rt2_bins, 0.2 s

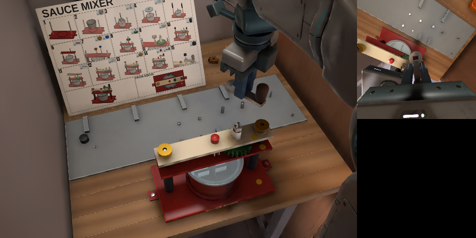R 433 -103 1128, 0 0 -100, 39 -92 0, 17. Camera 60 196 1599, 59 -24 -77, -42 -91 -4

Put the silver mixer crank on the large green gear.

0 117 130 142 128 127 182 255
